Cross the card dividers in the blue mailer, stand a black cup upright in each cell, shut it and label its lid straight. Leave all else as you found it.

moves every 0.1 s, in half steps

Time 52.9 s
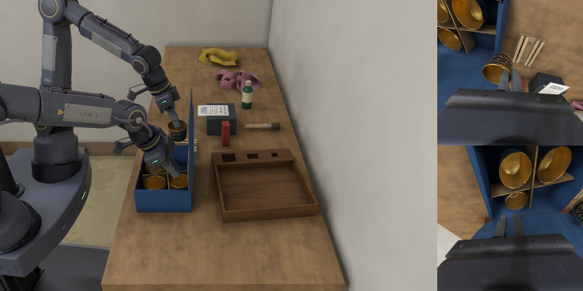C536 R477665444543588517488487598014e394581391 L474660493535594497484510598006e387577527

L510504405
L510504428
L508500456498500500500
L504500475
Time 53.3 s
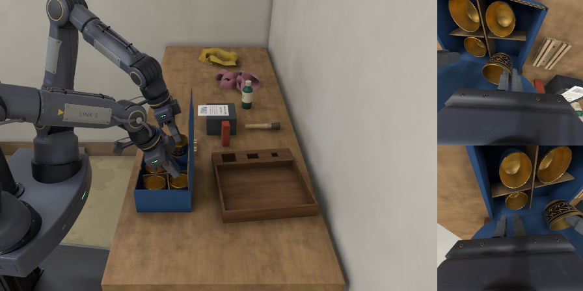C536 R477665444544588517488487598014e394581391 L476661477535593495488510599006e394577520

L501498490
hold
L498498500
hold
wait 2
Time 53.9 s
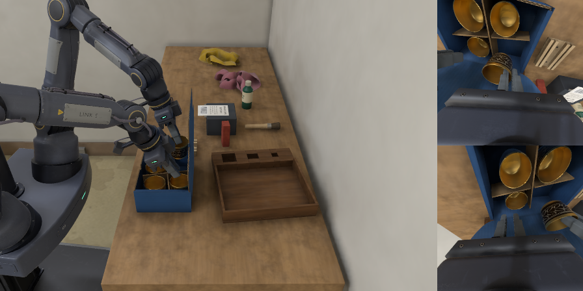C536 R477665444544588517488487598014e394581391 L476661476535593495488510599006e395577520

L498518500496500501500
L496542501492500501500
L496564501
L498574500498500500500
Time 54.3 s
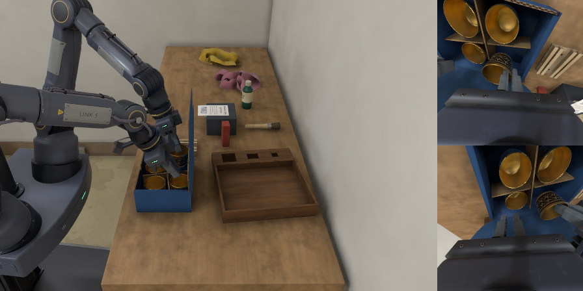C536 R477665444544588517488487598014e394581391 L476672476534594491488513598006e398578519

L498572500
L498558500
L496536499
L498518498500500500510
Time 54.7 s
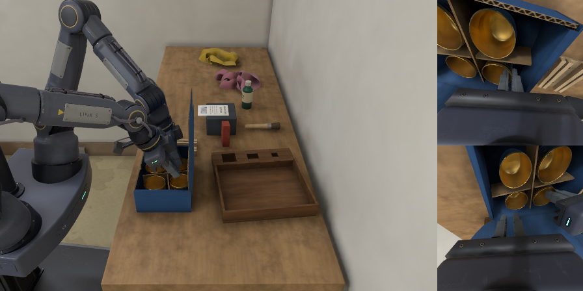C536 R477665444544588517488487598014e394581391 L476683476534594491488514598006e404579515

L498506500500500500507
hold
hold
hold
hold
